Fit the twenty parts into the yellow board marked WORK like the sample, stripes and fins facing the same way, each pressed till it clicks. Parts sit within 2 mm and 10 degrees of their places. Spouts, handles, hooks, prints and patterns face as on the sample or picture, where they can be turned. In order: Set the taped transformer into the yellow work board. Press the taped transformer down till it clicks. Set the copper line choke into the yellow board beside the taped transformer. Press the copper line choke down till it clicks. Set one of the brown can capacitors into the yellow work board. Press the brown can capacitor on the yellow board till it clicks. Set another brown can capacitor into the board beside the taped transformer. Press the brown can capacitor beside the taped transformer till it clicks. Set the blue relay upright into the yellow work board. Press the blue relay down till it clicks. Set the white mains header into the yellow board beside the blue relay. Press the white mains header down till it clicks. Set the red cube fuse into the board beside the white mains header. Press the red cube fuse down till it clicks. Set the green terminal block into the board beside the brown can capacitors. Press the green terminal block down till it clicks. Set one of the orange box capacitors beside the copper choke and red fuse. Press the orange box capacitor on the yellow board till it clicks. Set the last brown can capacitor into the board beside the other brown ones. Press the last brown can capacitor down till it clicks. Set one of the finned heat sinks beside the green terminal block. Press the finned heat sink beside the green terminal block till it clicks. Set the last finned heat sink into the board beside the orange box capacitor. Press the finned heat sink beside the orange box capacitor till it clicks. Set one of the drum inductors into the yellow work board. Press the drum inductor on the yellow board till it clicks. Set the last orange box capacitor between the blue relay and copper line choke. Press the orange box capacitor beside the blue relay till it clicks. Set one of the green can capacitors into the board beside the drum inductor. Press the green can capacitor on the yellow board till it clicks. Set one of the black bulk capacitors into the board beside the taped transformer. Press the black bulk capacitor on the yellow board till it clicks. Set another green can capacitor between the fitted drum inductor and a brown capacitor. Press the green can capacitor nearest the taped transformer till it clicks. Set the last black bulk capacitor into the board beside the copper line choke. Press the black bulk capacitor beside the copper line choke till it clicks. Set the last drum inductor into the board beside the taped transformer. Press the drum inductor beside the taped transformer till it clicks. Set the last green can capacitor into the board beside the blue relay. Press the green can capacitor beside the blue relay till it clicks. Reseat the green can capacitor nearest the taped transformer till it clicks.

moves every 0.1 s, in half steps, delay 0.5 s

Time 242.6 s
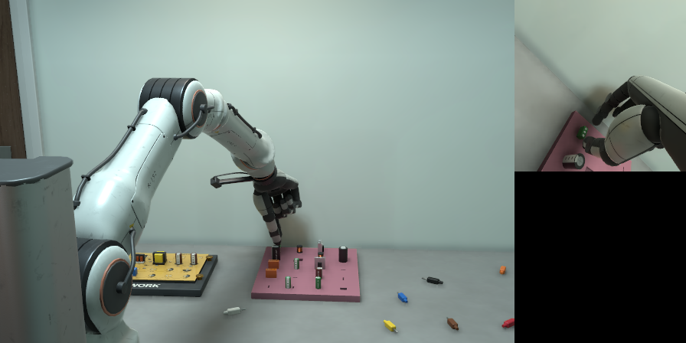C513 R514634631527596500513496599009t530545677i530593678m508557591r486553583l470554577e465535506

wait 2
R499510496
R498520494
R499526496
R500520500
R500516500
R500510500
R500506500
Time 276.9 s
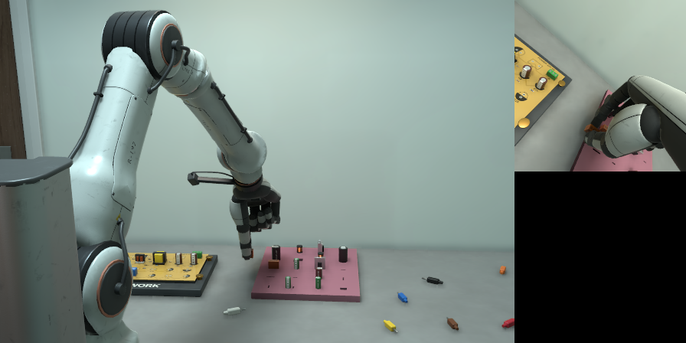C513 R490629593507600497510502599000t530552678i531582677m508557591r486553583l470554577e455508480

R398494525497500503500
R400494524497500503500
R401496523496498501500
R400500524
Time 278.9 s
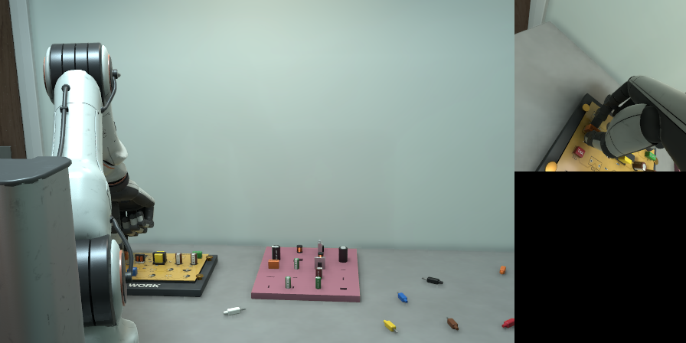C513 R416637612506599487510512599000t530552678i531582677m508557591r486553583l470554577e429520497

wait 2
R503500497
R502502499502500499500
R502502499
R502502499
R503502497
R503504497
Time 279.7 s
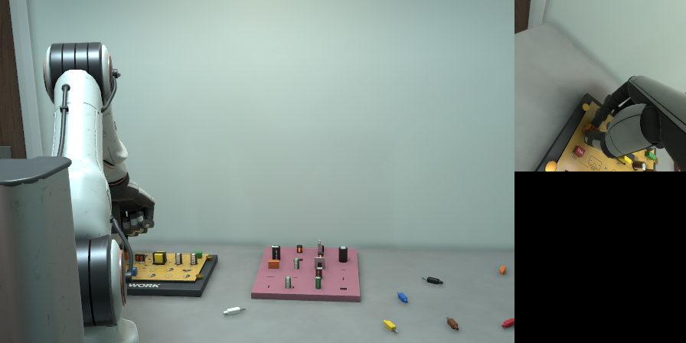C513 R416636612506599487510512599000t530552678i531582677m508557591r486553583l470554577e429520497

hold
hold
R500498497
hold
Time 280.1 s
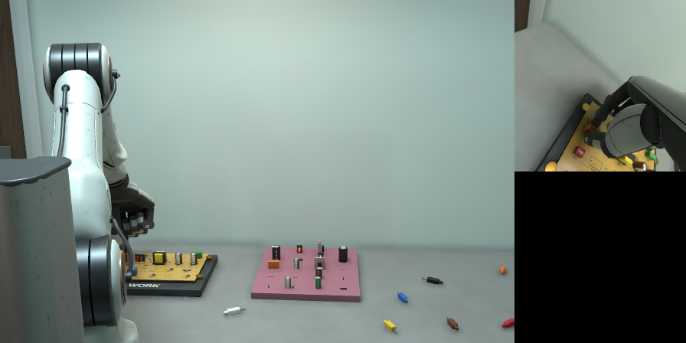C513 R416637612506599488510512599000t530552678i531582677m508557591r486553583l470554577e429520497

hold
R502498499
Rt505498499i500503500
Rt507497499i499503500
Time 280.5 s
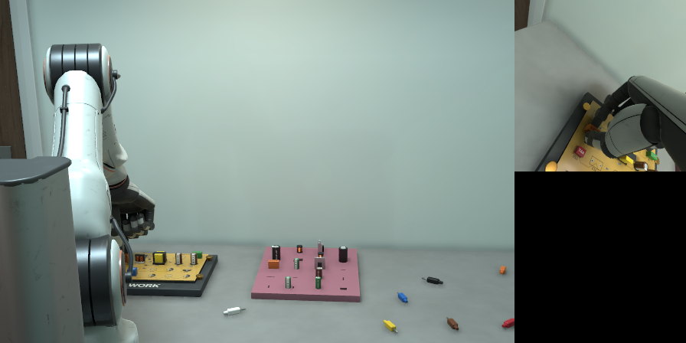C513 R416638612506599488510512599000t530552678i531582677m508557591r486553583l470554577e429520497

Rt507497499
Rt502496500i500503500
Rt495495501
Rt493496501i500501501
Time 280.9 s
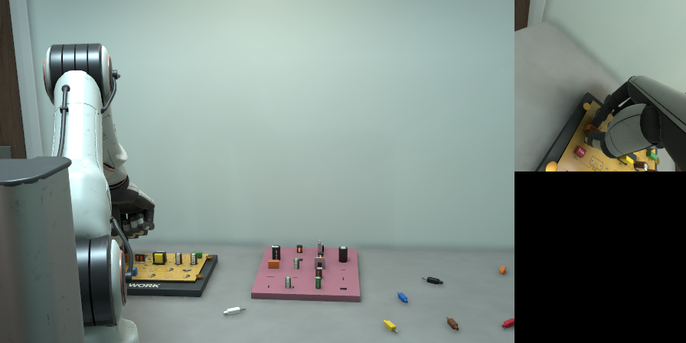C513 R416638612506599488510512599000t531552678i531582677m508557591r486553583l470554577e429520497

Rt494498500i500498500
Ri499497500
Ri499499501
Ri500501501
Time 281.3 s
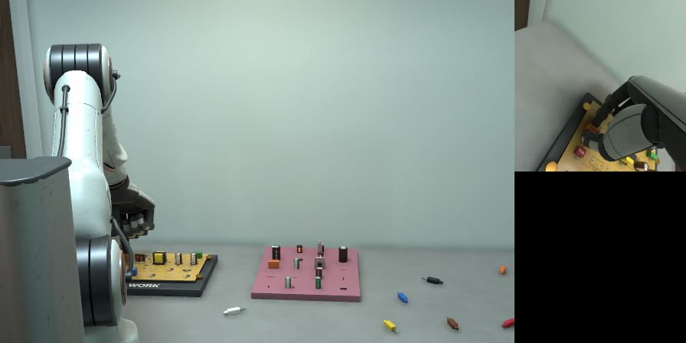C513 R416638612506599488510512599003t536547677i530586676m508557591r486553583l470554577e429520497

Ri500502501
Ri501504501
hold
hold
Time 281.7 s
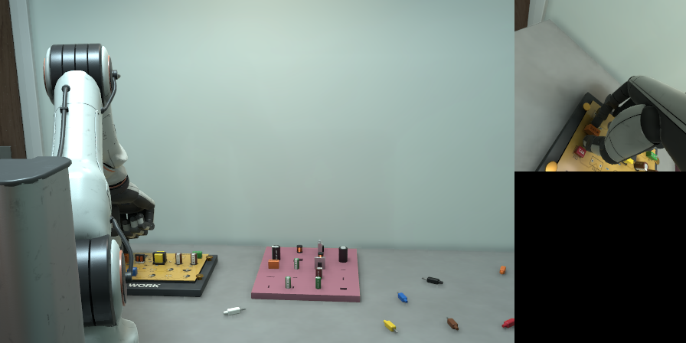C513 R416638612506599488510512599004t530545677i529584677m508557591r486553583l470554577e429520497

hold
Ri500503500
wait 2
R503490497501500502500i499504501
R503482497i499505502
R503474497504500502500i500502502
R503474500508500504500i500498500
R504480507512500505500
R506488513514502507500i500497499
R506494516514500507500
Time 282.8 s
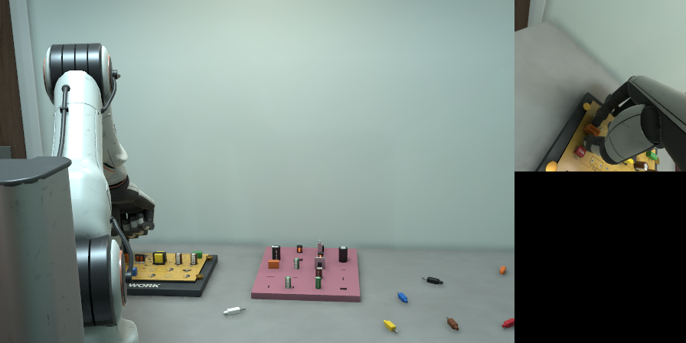C513 R417637612506599488510511599006t530545677i530588678m508557591r486553583l470554577e430520496

R506498516512500505500
R505504509508500504500
R501506502
R500510497
